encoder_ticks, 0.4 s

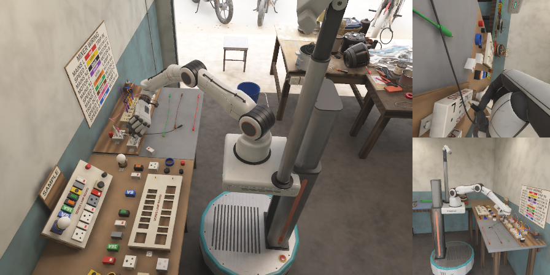R joints 35 69 59 -88 -113 16, 704 -164 76, 65 52 -56, -60 80 4, 0, tips 23 52 155, 26 75 157, 10 64 89, -15 61 79, -32 60 72. Torso joints 584. Base. Camera 186 869 1132, 7 -70 -71, -100 -9 0
2445,2838,2718,1049,767,2233,0,23,52,155,26,75,157,10,64,89,-15,61,79,-32,60,72,584,0,0,2048

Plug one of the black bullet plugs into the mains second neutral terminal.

2425,2862,2649,1018,748,2264,0,23,59,151,28,67,152,10,64,89,-14,61,79,-31,60,71,584,0,0,2048
